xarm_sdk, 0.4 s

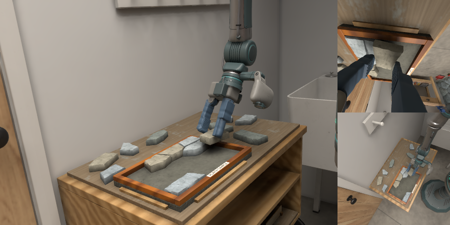R 455 124 89, 4 55 -83, -98 18 7, 47. Base. Camera 2 836 397, 63 -72 -27, -77 -64 -9
arm.set_servo_cartesian([454.8, 123.9, 89.1, 175.2, 33.4, -103.0])
arm.set_gripper_position(444)
base.move(0.0, 0.0, 0.0)

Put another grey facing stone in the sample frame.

arm.set_servo_cartesian([442.6, 134.3, 86.3, 174.9, 33.4, -95.7])
arm.set_gripper_position(354)
base.move(0.0, 0.1, 0.0)
